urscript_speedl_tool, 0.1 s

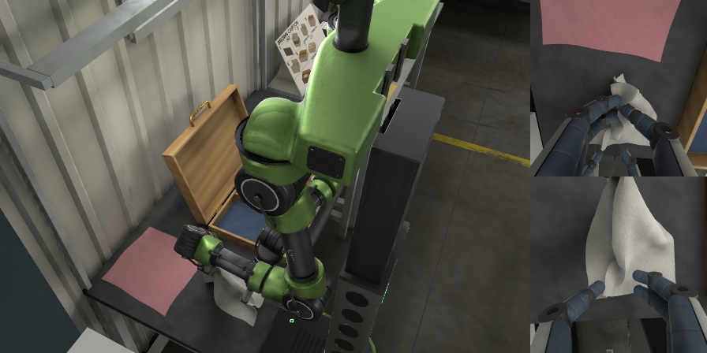R -48 1289 739, -22 97 11, 42 -1 91, 38, tips 0 -27 145, 12 27 146, -12 28 146. L -168 1255 803, 0 100 0, 45 0 89, 0, tips 0 9 146, 12 -5 148, -12 -6 147. Base. Camera 1357, 0 73 69, 100 0 0

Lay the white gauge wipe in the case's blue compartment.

speedl(in_tool([0.003, 0.018, 0.002, 0.00, 0.00, 0.00]), a=5) # right
rq_move(210) # right
set_thumb([0.000, 0.077, -0.024]) # right
set_index([0.000, -0.062, -0.014]) # right
set_middle([0.000, -0.069, -0.014]) # right
speedl(in_tool([0.000, 0.000, 0.000, 0.00, 0.00, 0.00]), a=5) # left
rq_move(255) # left
set_thumb([0.000, 0.000, 0.000]) # left
set_index([0.000, 0.000, 0.000]) # left
set_middle([0.000, 0.000, 0.000]) # left
set_base([0.000, 0.000, 0.00])
